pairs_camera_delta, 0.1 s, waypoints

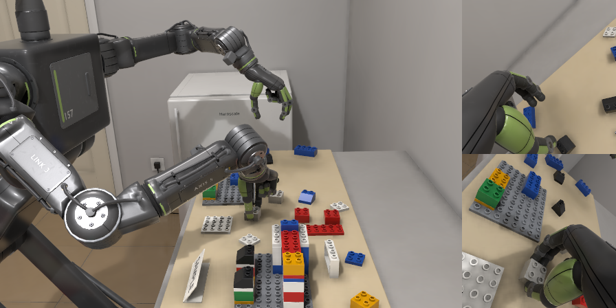R 48 125 986, 5 92 38, 24 -38 89, 26, tips 15 25 124, 23 66 125, 6 66 126, -10 41 58, -22 41 53. L 107 -108 1195, 5 93 36, -98 -2 21, 52, tips 15 -13 124, 24 -80 125, 6 -80 126, -10 -40 66, -21 -39 59. Base. Camera 1312, -5 -93 -36

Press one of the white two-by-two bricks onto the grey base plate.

R: position x=-24 y=-40 z=+52 rotation rx=+0.2 ry=-9.8 rz=-3.7 grip=-14 thumb thumb_x=+3 thumb_y=+26 thumb_z=-8 index index_x=-2 index_y=-12 index_z=-3 middle middle_x=-1 middle_y=-13 middle_z=-5 ring ring_x=+0 ring_y=+2 ring_z=-2 little little_x=+0 little_y=+0 little_z=-1 | L: position x=+0 y=+0 z=+0 grip=+1 thumb thumb_x=+0 thumb_y=+0 thumb_z=+0 index index_x=+0 index_y=-1 index_z=+0 middle middle_x=+0 middle_y=+0 middle_z=+0 ring ring_x=+0 ring_y=+0 ring_z=+0 little little_x=+0 little_y=+0 little_z=-1 | base forward=+0 left=+0 turn_left=+0.0
